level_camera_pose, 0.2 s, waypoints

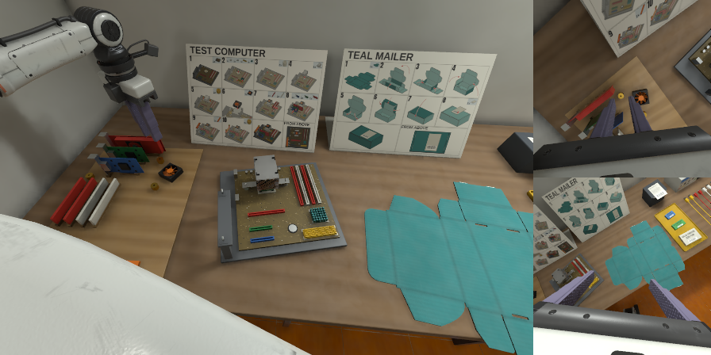R 320 140 110, 14 91 40, 71 19 -68, 128. L -321 408 502, 0 100 1, 84 1 -54, 31. Base. Camera 529, 0 77 64, 100 0 0
R580535277514591540571519432128 L420602376500600501584501446031 B500500500

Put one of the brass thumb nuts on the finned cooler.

R580535278 L418603374500600500589500454031
